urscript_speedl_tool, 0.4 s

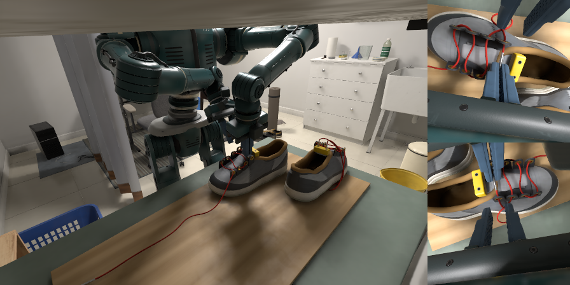R 48 302 631, 31 85 -42, -86 6 -51, 20. L 83 318 572, 4 97 26, 83 -18 53, 3. Base. Camera 447, -2 45 89, 100 6 0

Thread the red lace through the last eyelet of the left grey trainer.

speedl(in_tool([0.043, -0.005, 0.008, -0.08, -0.32, 0.00]), a=5) # right
rq_move(208) # right
speedl(in_tool([-0.009, 0.002, -0.027, -0.28, 0.28, -0.03]), a=5) # left
rq_move(255) # left
set_base([0.000, 0.000, 0.000])
